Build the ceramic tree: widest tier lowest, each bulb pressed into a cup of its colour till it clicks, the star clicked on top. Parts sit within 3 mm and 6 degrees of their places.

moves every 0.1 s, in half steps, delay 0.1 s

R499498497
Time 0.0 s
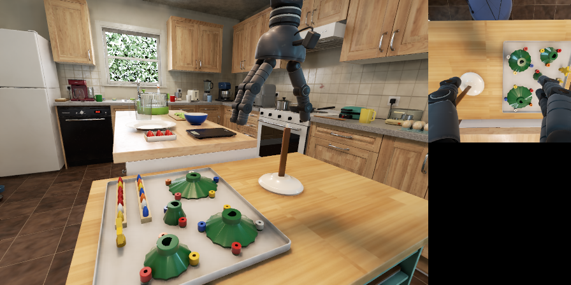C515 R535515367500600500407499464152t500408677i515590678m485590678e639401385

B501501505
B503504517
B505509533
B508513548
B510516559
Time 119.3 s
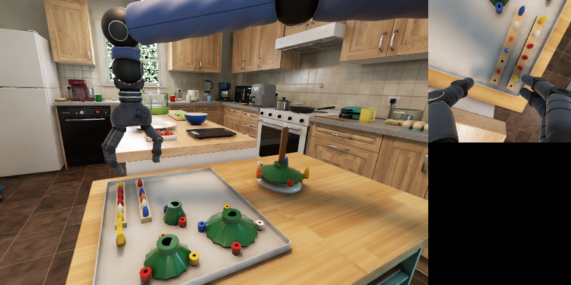C515 R442557396500600500425500434090t500438677i515550678m485551678e549447388

Rt500510500i500488500m500488500
Rt500509500i500488500m500488500
Rt500511500i500488500m500488500
Rt500512500i500488500m500488500
Rt500512500i500488500m500488500
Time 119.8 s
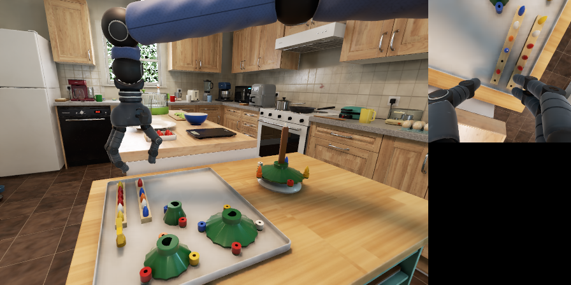C515 R442557396500600500424500434058t500453677i515533678m485533678e549447388

Rt500512500i500489500m500488500
Rt500512500i500495500m500494500
Rt500512500i500496500m500495500
Rt500512500
Rt500504499i500495499m500495499
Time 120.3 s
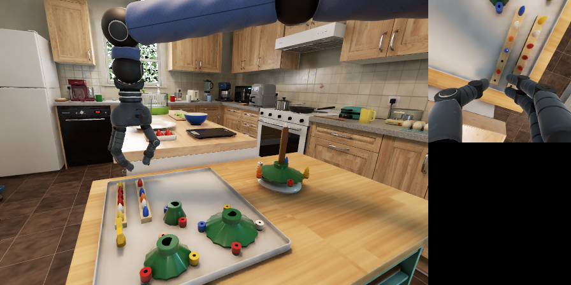C515 R442557396500600500424500434027t500471677i515521678m485521678e549447388

Rt500515494i500486495m500486495
Rt500503499i500498499m500498499
Rt500513496i500493497m500493497
R501496498t500497503i500507502m500508502e489492489
R501494498i500506502e488486487
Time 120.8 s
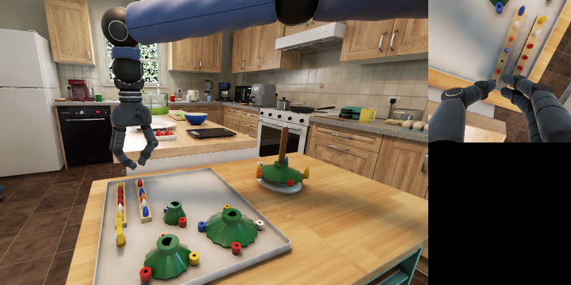C515 R442557396500600500424500434005t500485673i515513675m485512675e549446387

Re489492489
R499494497m500503501e491494490
R501494498m500501501e491490490
R501494498
hold
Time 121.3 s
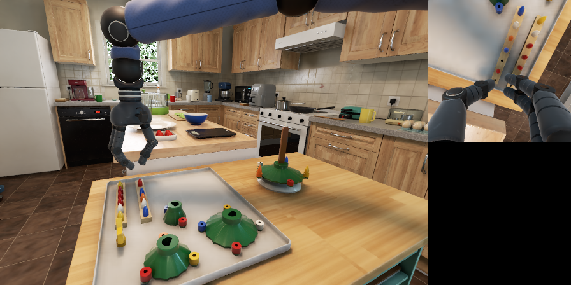C515 R442556396500600500424500434017t500479676i515519678m485520678e548442386

R501496496500502500500
R503498497500504500500
R503498499500504500500
R503498499500504500500
R501498496500506500500
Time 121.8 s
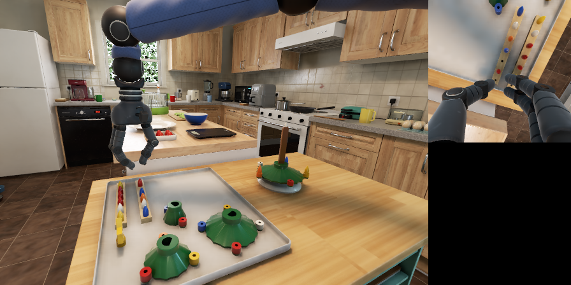C515 R442556396500600500423500436017t500479676i515519678m485520678e549442386

R503500497
R503500497499504502500
R503498497497506501500
hold
R501498496500504500500
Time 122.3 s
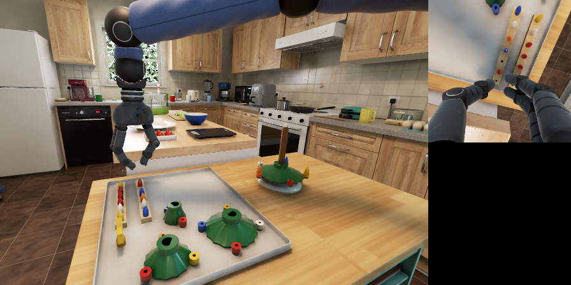C515 R443556396499600498420498440017t500479676i515519678m485520678e550443388

R501498496500504500500
R503498497500506500500
R503498499500506500500
R503500499500504500500
R503498499499504502500
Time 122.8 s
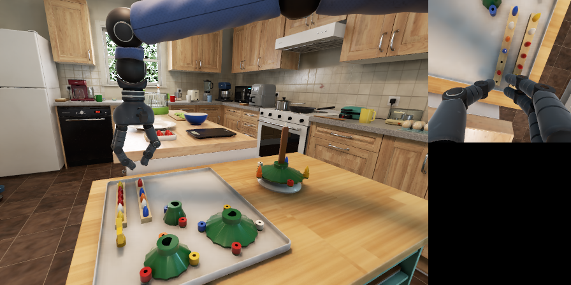C515 R443556396499600498417498444017t500479676i515519678m485520678e551444388

R503498497499504502500
R503498497500506500500
R501498496500506500500
hold
R503498499498502499500
